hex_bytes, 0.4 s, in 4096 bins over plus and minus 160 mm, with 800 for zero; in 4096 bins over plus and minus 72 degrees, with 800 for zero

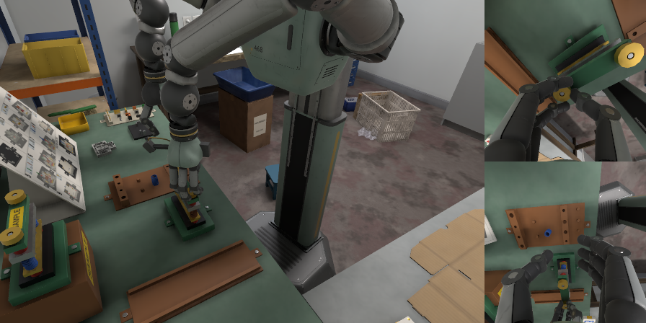R -225 415 748, -1 100 0, 87 0 49, 39, tips 0 -29 145, 23 28 147, 0 28 147, -23 28 147. L -123 464 536, 0 100 -4, 16 4 99, 21, tips 0 15 143, 23 2 139, 0 -23 147, -23 2 139. Base. Camera 600, 0 58 81, 100 0 0

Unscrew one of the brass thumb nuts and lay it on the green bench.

8017FB802800800800B158008008008008008008008008008008008008097FE7FE7F87C3253F3880086284B8007D180E8007DA8138007D180E800800800
